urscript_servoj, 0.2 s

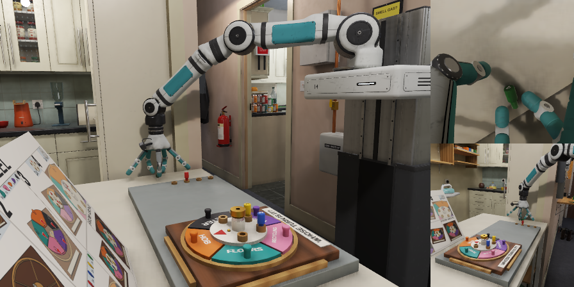R joints 40 80 49 0 51 56, 588 -450 30, 0 0 -100, -12 -99 0, 50, tips 0 -34 147, 113 -37 129, 19 26 147, -19 26 146, -113 -37 129. Torso joints 838. Base. Camera 827 670 319, -39 -90 -16, -92 40 -3
servoj([0.7068, 1.3960, 0.8581, 0.0024, 0.8868, 0.9828])
rq_move(174)
set_thumb([0.000, -0.034, 0.147])
set_index([0.113, -0.037, 0.129])
set_middle([0.019, 0.026, 0.147])
set_ring([-0.019, 0.026, 0.146])
set_little([-0.113, -0.037, 0.129])
set_torso([0.838])
set_base([0.000, 0.000, 0.0000])

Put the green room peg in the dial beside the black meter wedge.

servoj([0.7038, 1.4050, 0.8409, 0.0026, 0.8963, 1.1078])
rq_move(175)
set_thumb([0.000, -0.034, 0.146])
set_index([0.113, -0.037, 0.130])
set_middle([0.019, 0.027, 0.147])
set_base([0.000, 0.000, 0.0001])
